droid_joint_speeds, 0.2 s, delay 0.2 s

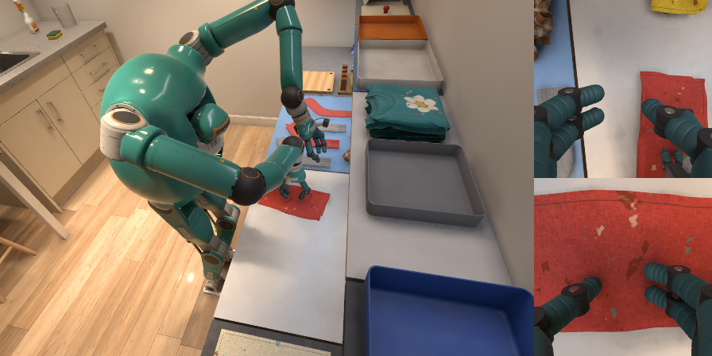R joints 78 25 -87 88 -107 73 91, 404 4 25, 1 0 -100, -99 16 -1, 37, tips 0 -28 146, 12 26 147, -12 27 147. L joints 117 43 -122 113 -113 43 6, 484 89 165, 42 -7 -91, -16 -99 0, 32, tips 0 25 146, 12 -24 146, -12 -24 147. Torso joints 484. Base. Camera 526 -729 877, -20 67 -71, 97 22 -7

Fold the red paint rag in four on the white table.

[0.00, 0.00, 0.00, 0.01, 0.00, 0.00, 0.01, 0.71, 0.000, 0.000, 0.000, 0.000, 0.000, 0.000, 0.000, 0.000, 0.000, 0.00, 0.00, 0.00, 0.00, 0.00, 0.00, 0.00, 0.74, 0.000, 0.000, 0.000, 0.000, 0.000, 0.000, 0.000, 0.000, 0.000, 0.000, 0.000, 0.000, 0.00]
